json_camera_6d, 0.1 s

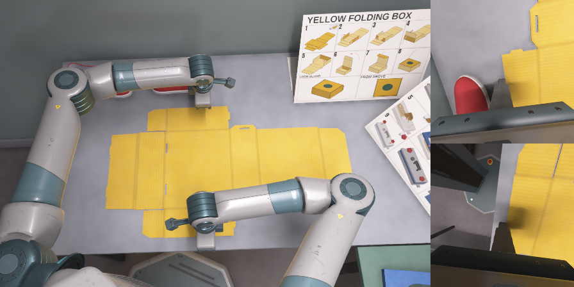R -19 283 1037, 4 50 86, -2 -86 50, 0. L -34 -139 1210, 3 24 97, 3 97 -24, 0. Base. Camera 1080, -3 -38 -93
{"right": {"position": [-0.019, 0.283, 1.037], "rotation": [-0.999, 0.037, 0.023, -0.021, -0.865, 0.502], "gripper": 0.000}, "left": {"position": [-0.034, -0.139, 1.210], "rotation": [0.999, -0.035, -0.018, 0.030, 0.971, -0.238], "gripper": 0.000}, "base": [0.000, 0.000, 0.000]}

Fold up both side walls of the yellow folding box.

{"right": {"position": [-0.019, 0.280, 1.032], "rotation": [-0.999, 0.038, 0.025, -0.020, -0.865, 0.501], "gripper": 0.000}, "left": {"position": [-0.035, -0.136, 1.202], "rotation": [0.999, -0.036, -0.018, 0.030, 0.969, -0.243], "gripper": 0.000}, "base": [0.000, 0.000, 0.000]}
